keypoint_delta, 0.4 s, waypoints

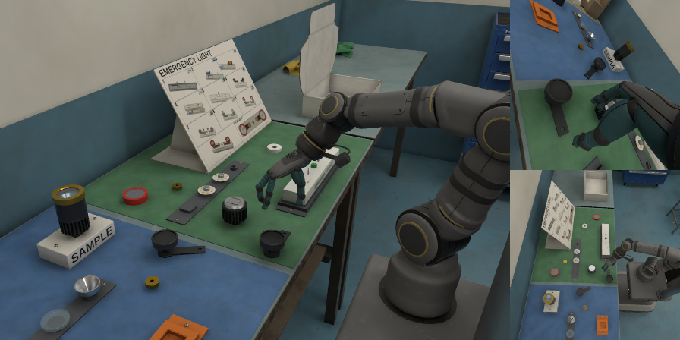R 64 494 794, 0 100 0, -99 0 -12, 59, tips 13 5 105, 20 78 107, 6 76 105. Base. Camera 1357, 1 47 88, 100 -1 0

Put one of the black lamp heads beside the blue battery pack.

R475513437503500519497500479t500495499i500505498m500503500 B500500500
